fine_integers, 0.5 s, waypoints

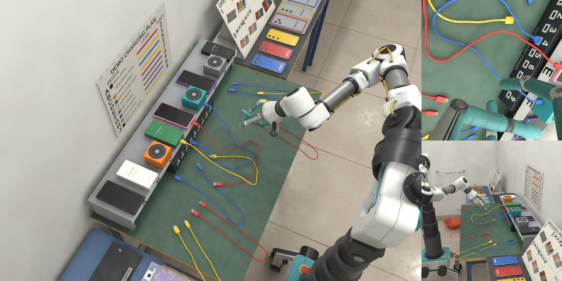R 507 -288 145, 59 -4 -81, 81 -8 59, 49, tips 0 53 154, 17 10 200, -17 10 200. Base. Camera 223 572 1385, 25 -49 -83, -90 -44 -1
50656,-28829,14546,19448,17664,5926,4882,0,5349,15403,1686,974,19984,-1692,964,19981,0,0,0

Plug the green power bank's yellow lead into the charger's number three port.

52852,-22114,7652,13107,20592,10754,4891,0,5348,15397,1761,1006,19989,-1762,998,19987,1,-14,1
